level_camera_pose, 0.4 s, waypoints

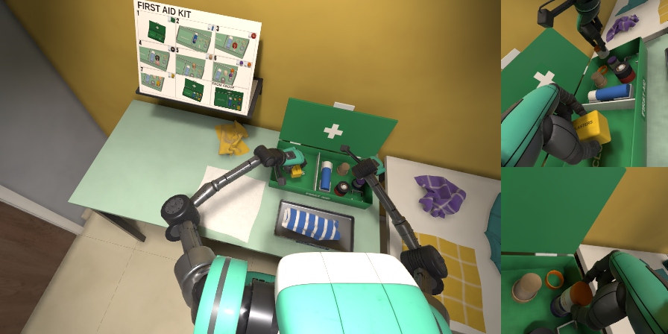R 515 890 486, 11 99 8, 81 -14 58, 19, tips 15 23 124, 15 69 125, 6 45 62, -10 43 56, -22 42 51. L 233 884 487, 25 96 10, -90 27 -34, 24, tips 15 -18 125, 15 -70 125, 6 -45 62, -10 -43 56, -22 -42 51. Base. Camera 1019, 5 87 48, 100 -5 0
R629723372511599508581486558019t500500500i500500500m500500500r500500500l500500500 L558721372525596510410527466024t500500500i500500500m500500500r500500500l500500500 B500500500

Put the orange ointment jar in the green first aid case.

R638727385511599508581486557005t501515497i502484496l501499501 L558721372525596510410527466009t501484497i502516496m500501501
